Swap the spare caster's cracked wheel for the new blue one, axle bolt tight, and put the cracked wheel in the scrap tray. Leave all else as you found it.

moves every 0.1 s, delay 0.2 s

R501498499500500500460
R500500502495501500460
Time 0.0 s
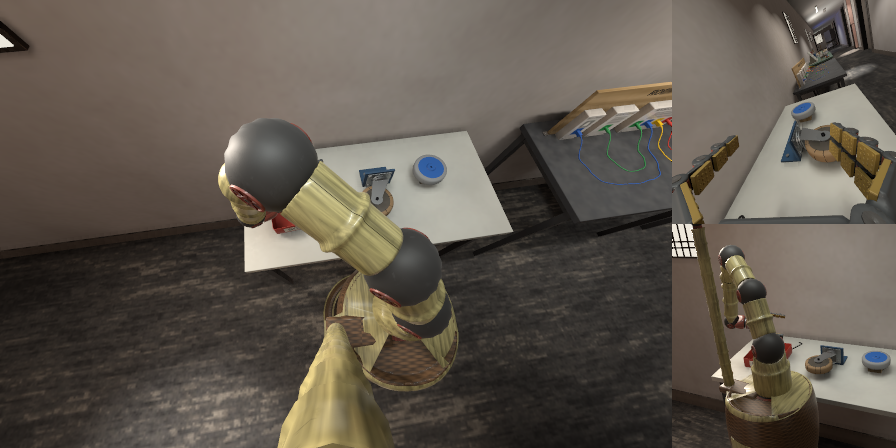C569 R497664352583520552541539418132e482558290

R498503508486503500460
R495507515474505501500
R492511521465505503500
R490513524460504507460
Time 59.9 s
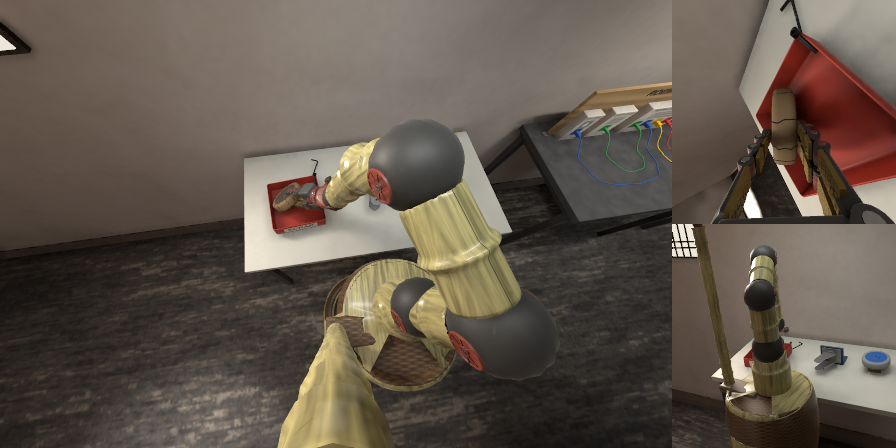C569 R459701356440571538560571462044e524558290

hold
hold
hold
hold
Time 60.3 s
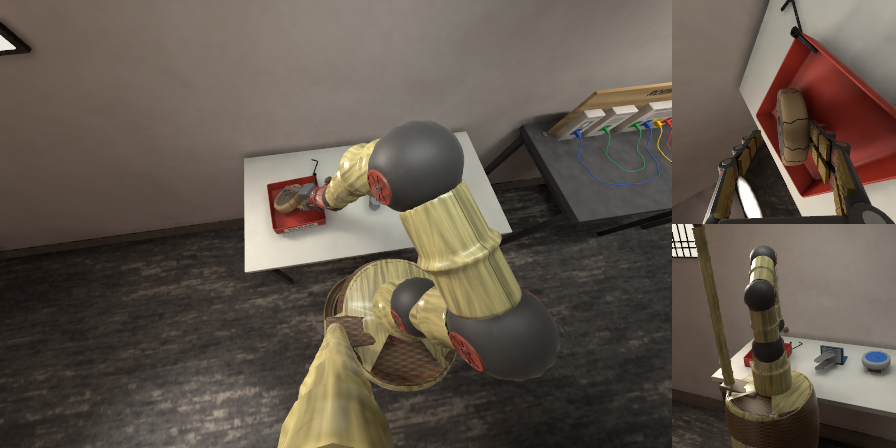C569 R458701356440571538560571463078e525558290

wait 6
R502501498
R504506497499500499500
R506512496499500498500
R507515496498500497500
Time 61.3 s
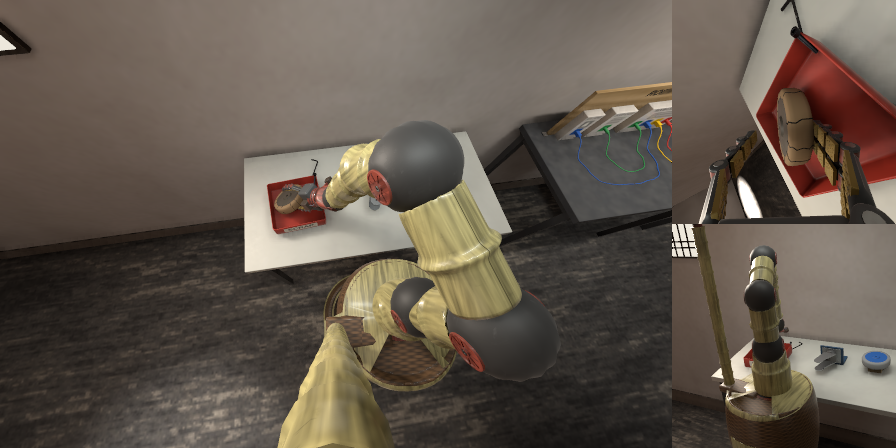C569 R459701356440571538560571463086e524559290

R508517495498500496500
R508516495498500496500
R508516494497500495500
R509514493497500495500
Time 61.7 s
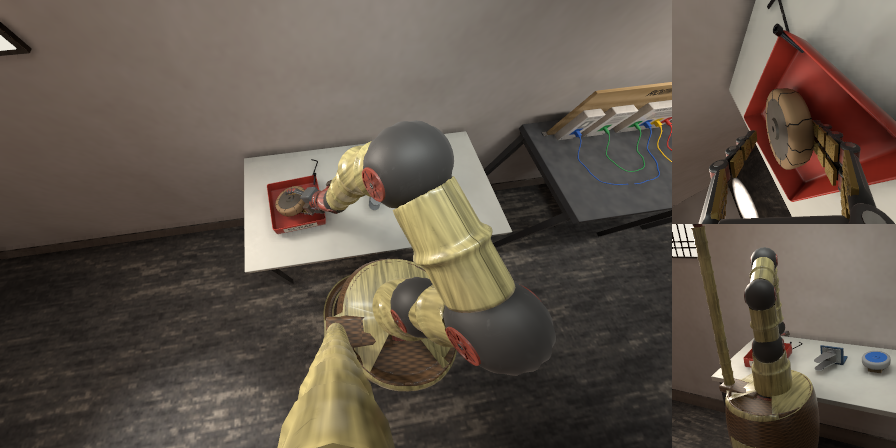C569 R461708355443574536562568461086e523561293

R510507494498500496500
R511500493
R510493493
R510490493
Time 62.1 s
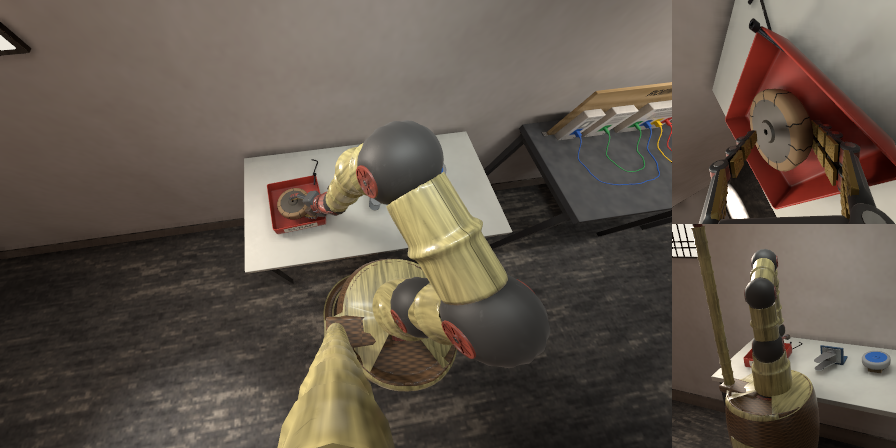C569 R464714353447578533567562459086e522563295

R509485494
R509480494
R510471494
R512464492
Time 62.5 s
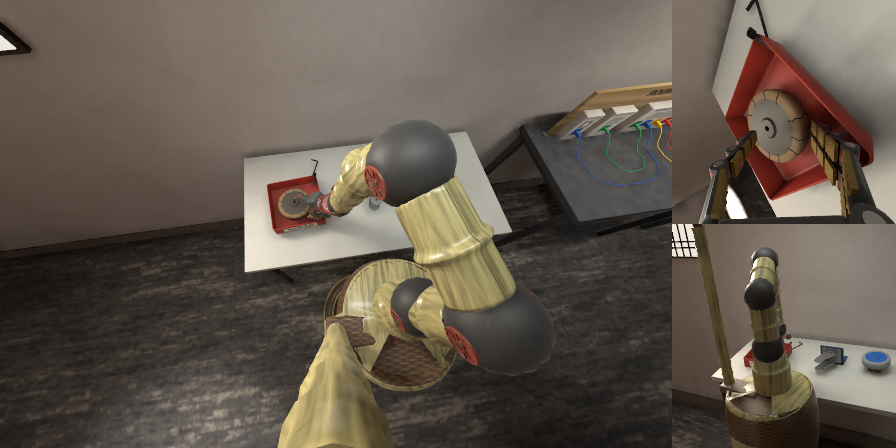C569 R468711351448579533567562458086e524560292

R514459491
R514457491
R514456491
R513458492
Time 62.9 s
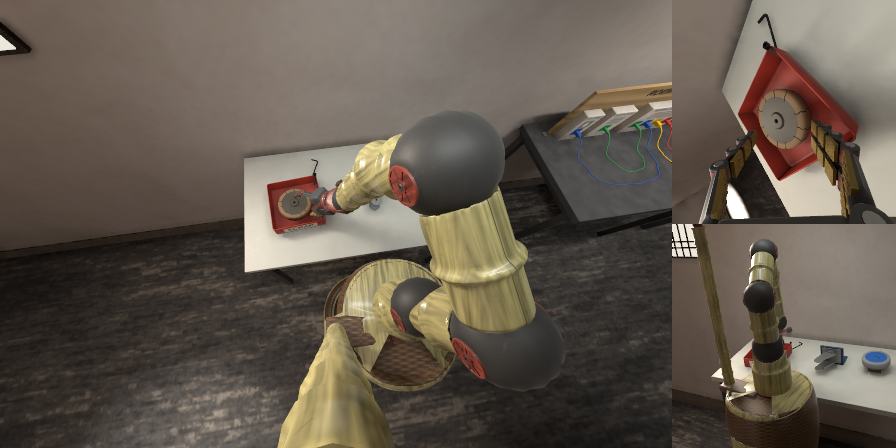C569 R472698348448579533567562458086e530549284

R509472494
R504488497
hold
hold
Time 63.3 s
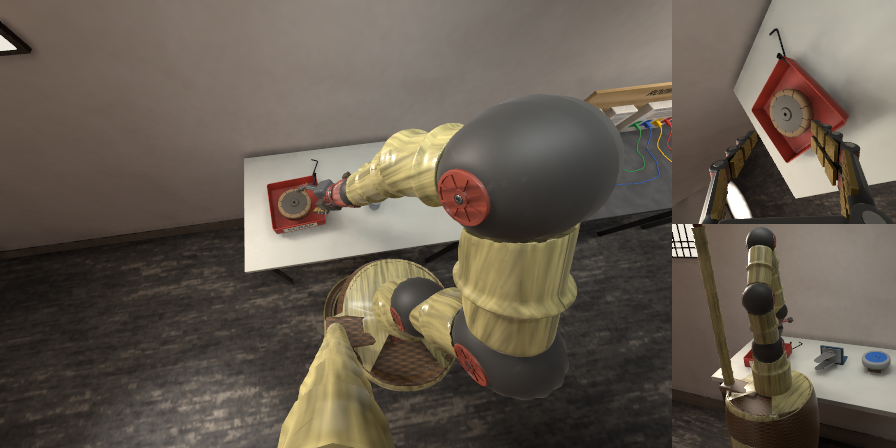C569 R476683345448579533567562459086e536538275

hold
R525496511503507503474
R549496524506515505500
R564496531508519506500
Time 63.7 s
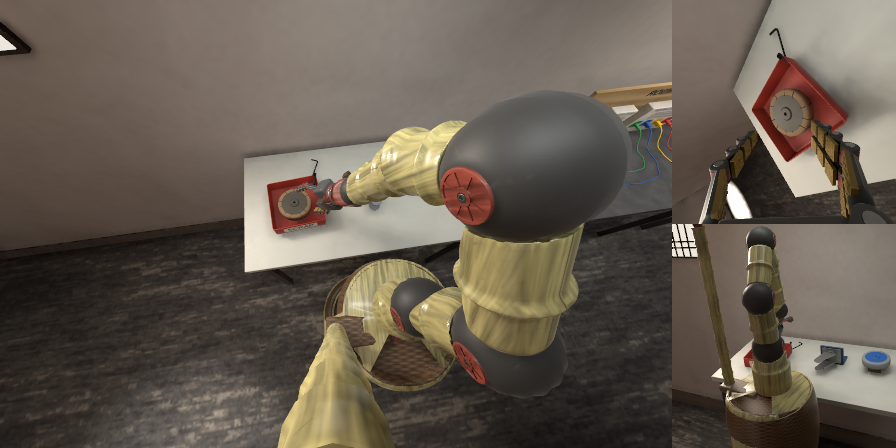C569 R477683345448579533567562458086e536538275

R564497530509519506500
R564498529509519505500
R565498527509519505500
R566498525509518505500
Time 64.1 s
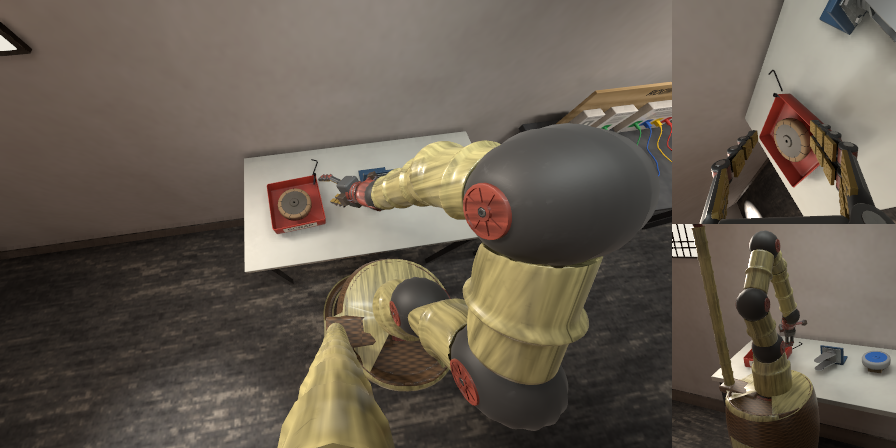C569 R497682356450571551552571452080e543542271

R568499522509518505500
R569500520509517505500
R570500517509516505500
R570502511509515505500
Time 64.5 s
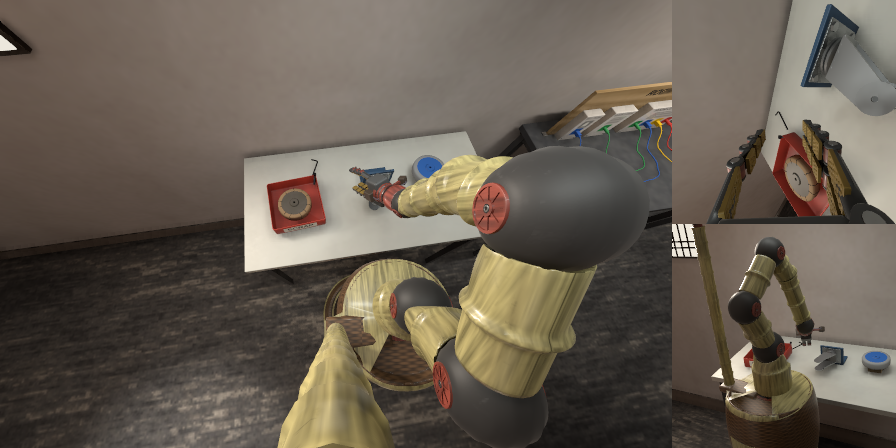C569 R523682366459560569534580451060e548547271

R570502507509514505500
R570504501509513504500
R570505496509511504500
R569507488509509503500
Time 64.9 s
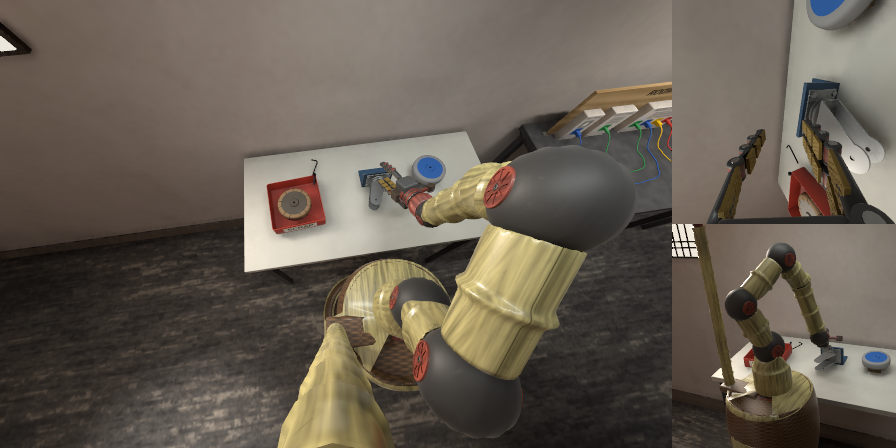C569 R550682372470548582518588456060e556553277

R567508482509507502500
R565509478509505502500
R564510476508504502500
R564513476509504502500
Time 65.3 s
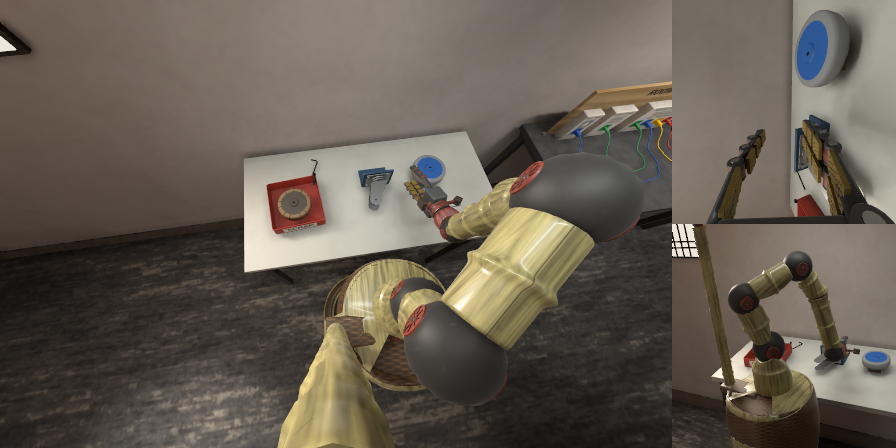C569 R577685368478536591509593465060e571561280

R560517478510504502500
R545527488511503502500
R529536497512502502500
R514541507512502502500
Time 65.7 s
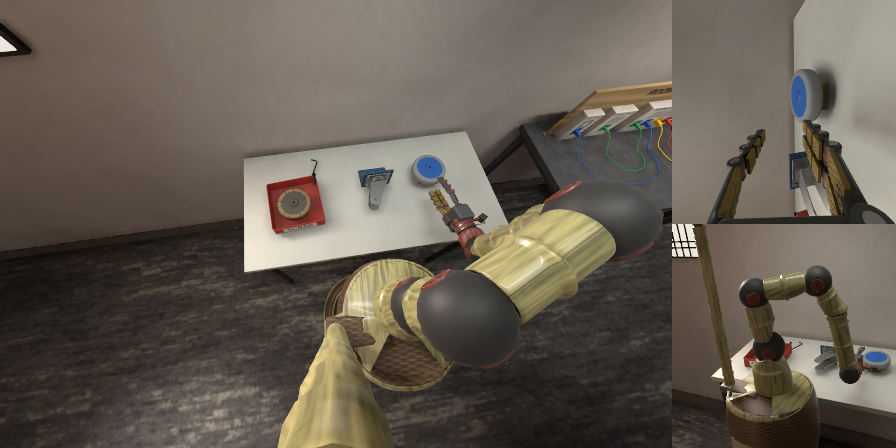C569 R602691359481523595505597477060e591574279

R503539515511502502500
R496532519508501502500
R494520517505501501500
R496509511
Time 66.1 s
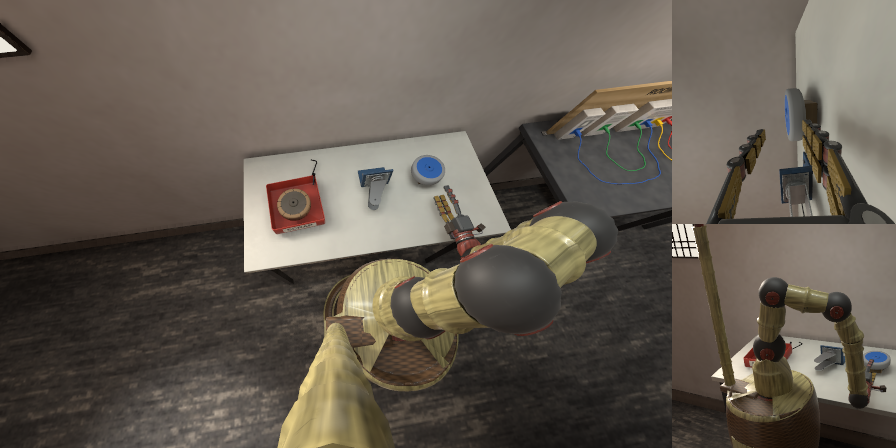C569 R609706362482507598501600493060e604599284

R497502504501501500500
hold
hold
hold
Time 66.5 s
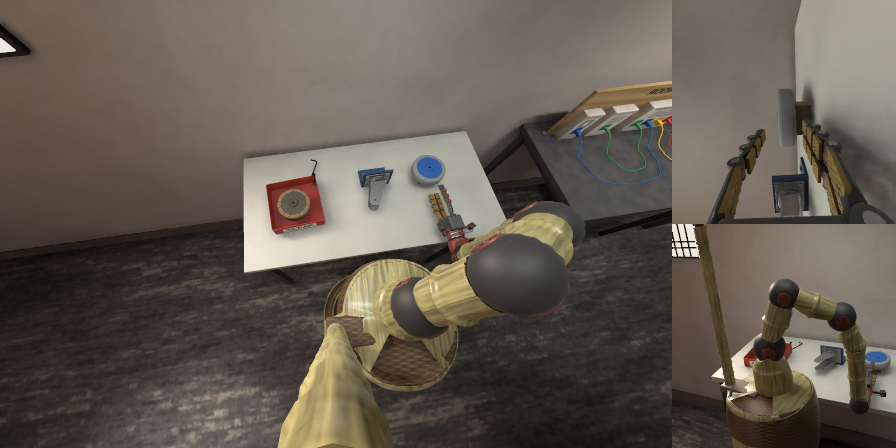C569 R608712366483502598500600498060e605608289

hold
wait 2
R498499499
hold
hold
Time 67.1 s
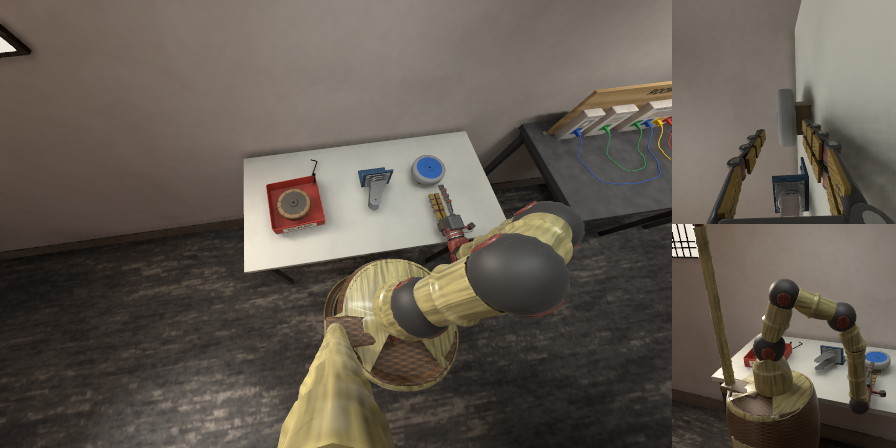C569 R608712366483502598500600498060e605608289

hold
R498500504
R497502509501500500500e502507511
R496504516e503508517
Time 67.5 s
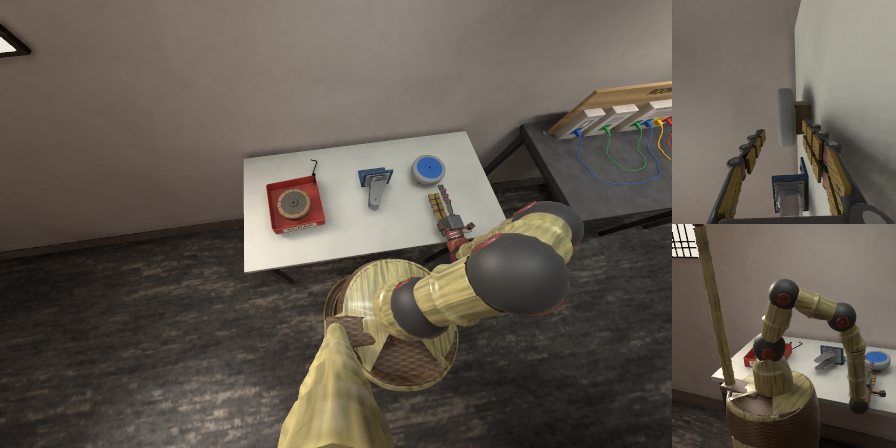C569 R608712366483502599500600498060e605608289

R496503519501500500500e502508520
R496501522
R495499521
R496498517
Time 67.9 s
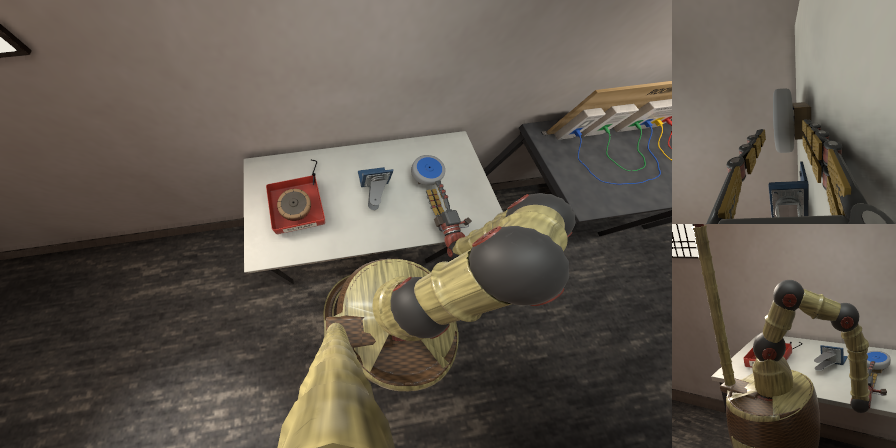C569 R607714373483500598500600500060e606610295

R496498511
R498498505
hold
hold
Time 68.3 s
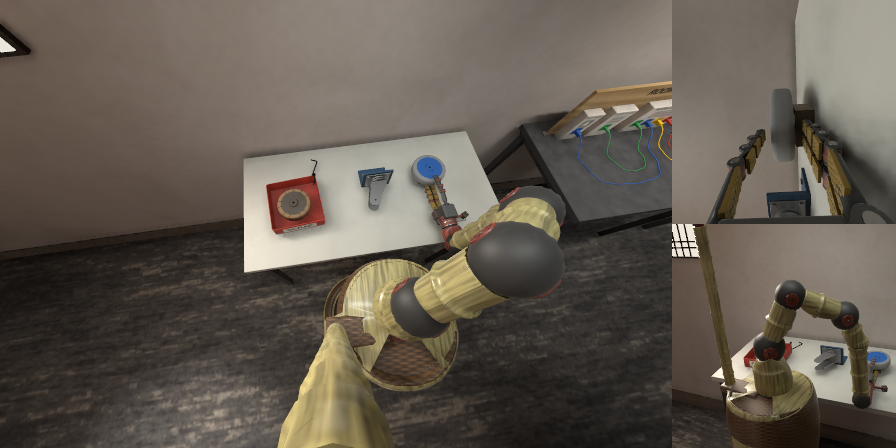C569 R606714380483500598500600500060e604611299

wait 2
R499498499501500500460
R499498499501500500460
R499499499500500500460
hold
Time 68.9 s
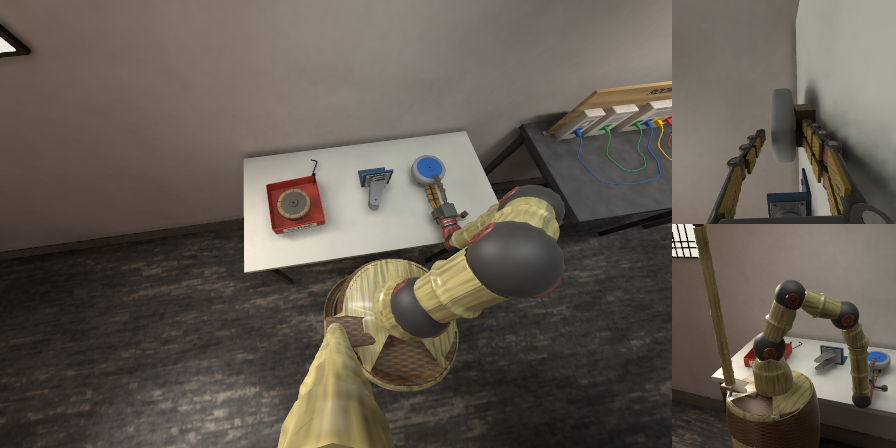C569 R606714380483500598500600500060e603611300

hold
R499498499500500500460
R499498499500500500460
R499498499500500499460
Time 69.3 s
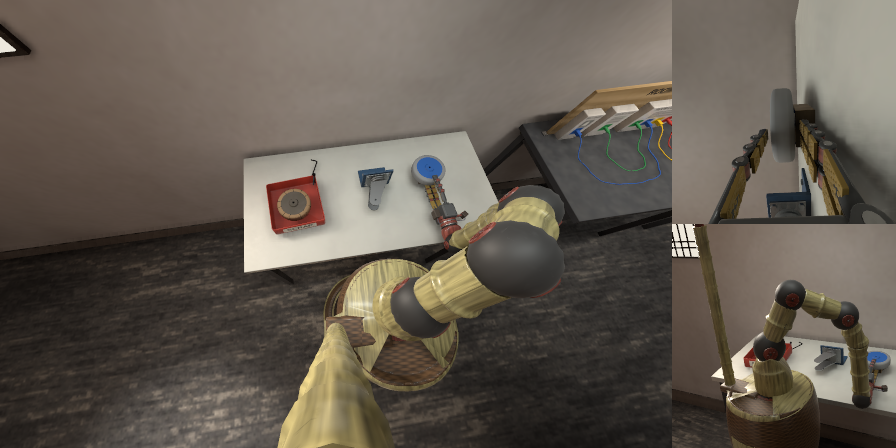C569 R606714380483500598500600500047e603611300

R499499500500500499462
R499499500500500500500
hold
hold
